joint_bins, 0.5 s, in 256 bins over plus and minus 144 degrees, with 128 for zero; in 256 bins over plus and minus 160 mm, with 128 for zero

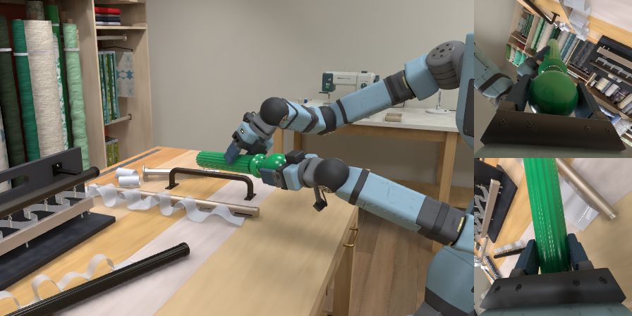R joints 48 44 -46 99 -152 93 119, 683 -392 202, 47 -34 -81, -88 -18 -44, 49. L joints 39 -9 -43 73 -111 38 149, 642 -235 218, 27 -95 -15, 92 30 -26, 72. Torso joints 436. Camera 1147 711 546, -37 -89 -27, -92 39 0

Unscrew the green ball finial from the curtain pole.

128 128 128 128 128 128 128 107 132 132 120 127 134 122 78 232 128
